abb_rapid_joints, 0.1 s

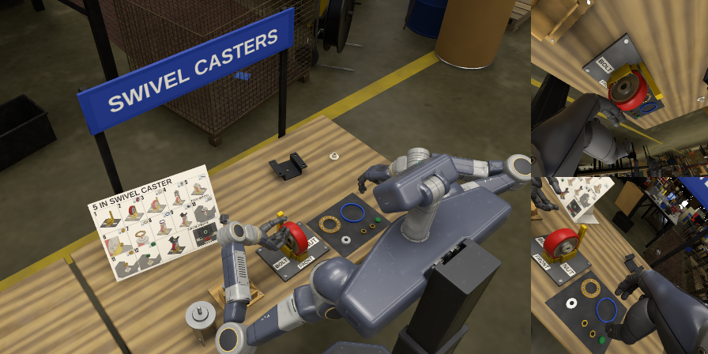R joints 97 96 -73 139 88 -64 32, 329 -241 240, 1 0 -100, 97 26 1, 48, tips 15 15 124, 23 79 125, 6 79 125, -10 40 66, -22 39 59. L joints 58 59 -75 97 108 -82 130, 428 70 214, 1 -100 0, 17 0 99, 32, tips 15 -24 124, 24 -70 125, 7 -70 125, -10 -40 66, -22 -40 59. Torso joints 572. Base. Camera -320 730 1472, 55 -43 -72, -62 -78 -1
T_ROB_R: MoveAbsJ [97.2,95.9,-73.3,138.7,88.0,-63.8,31.7], vmax, fine, tool0;
T_ROB_R: g_MoveTo 48.2;
T_ROB_R: Set_thumb [15.1,15.5,124.2];
T_ROB_R: Set_index [23.2,78.6,125.2];
T_ROB_R: Set_middle [6.1,78.7,125.5];
T_ROB_R: Set_ring [-9.9,40.2,65.7];
T_ROB_R: Set_little [-21.7,39.3,59.1];
T_ROB_L: MoveAbsJ [57.9,58.8,-74.8,97.1,107.5,-82.1,130.1], vmax, fine, tool0;
T_ROB_L: g_MoveTo 31.5;
T_ROB_L: Set_thumb [15.0,-23.5,124.4];
T_ROB_L: Set_index [23.9,-69.8,125.0];
T_ROB_L: Set_middle [6.6,-70.2,125.1];
T_ROB_L: Set_ring [-9.6,-40.0,65.8];
T_ROB_L: Set_little [-21.8,-39.5,59.2];
Set_torso [571.6];
Set_base [0.0,0.0,0.0];

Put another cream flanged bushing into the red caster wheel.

T_ROB_R: MoveAbsJ [97.2,96.0,-73.3,138.8,88.1,-63.9,31.8], vmax, fine, tool0;
T_ROB_R: g_MoveTo 47.9;
T_ROB_R: Set_thumb [15.2,15.3,124.3];
T_ROB_R: Set_index [23.2,78.8,125.2];
T_ROB_R: Set_middle [6.0,78.0,125.7];
T_ROB_R: Set_ring [-9.9,40.2,65.8];
T_ROB_R: Set_little [-21.5,39.3,59.2];
T_ROB_L: g_MoveTo 31.4;
T_ROB_L: Set_thumb [15.1,-22.7,124.4];
T_ROB_L: Set_index [24.0,-69.8,125.0];
T_ROB_L: Set_middle [6.8,-70.7,125.1];
T_ROB_L: Set_ring [-9.6,-39.9,65.8];
T_ROB_L: Set_little [-21.7,-39.5,58.7];
Set_base [30.4,1.1,0.2];
